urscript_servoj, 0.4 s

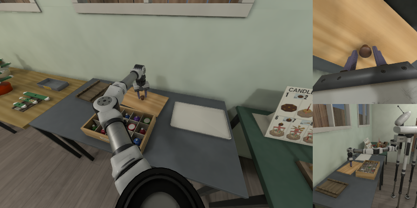R joints -44 91 92 59 89 89 141, 880 166 45, -1 1 -100, -40 92 1, 44. Torso joints 627. Base. Camera 252 6 582, 71 5 -70, 8 -100 0
servoj([-0.7644, 1.5903, 1.6041, 1.0297, 1.5460, 1.5601, 2.4621])
rq_move(154)
set_torso([0.627])
set_base([0.000, 0.000, 0.0000])

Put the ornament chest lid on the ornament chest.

servoj([-0.7654, 1.5874, 1.6059, 1.0293, 1.5480, 1.5566, 2.4634])
rq_move(247)
set_base([0.000, 0.000, 0.0002])
